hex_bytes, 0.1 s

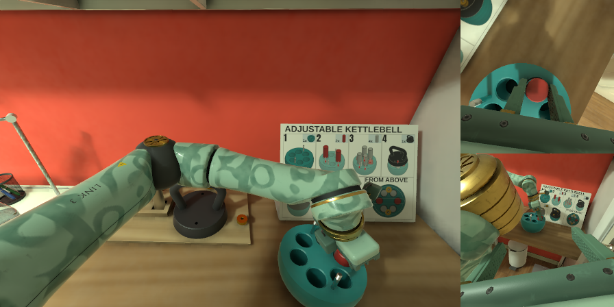R 322 218 -219, -23 19 96, 89 -35 28, 110. L 244 393 244, 42 90 12, 28 0 -96, 35. Base. Head 22 31. Camera 500, 0 52 86, 100 0 0

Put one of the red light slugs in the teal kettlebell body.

8008008008008008000008097FC804800800800C03800800800800800
